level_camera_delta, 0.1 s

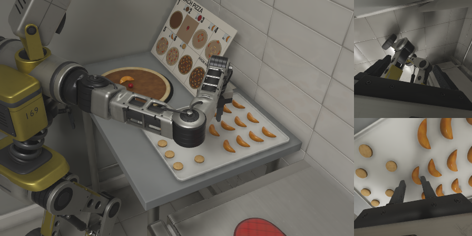R 154 804 1031, 0 100 0, 95 0 31, 40. L -450 1040 1236, 17 97 -17, 98 -16 8, 110. Base. Camera 1722, 3 62 79, 100 -4 0

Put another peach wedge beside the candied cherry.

R506512495500503499500 L500500500 B500500500
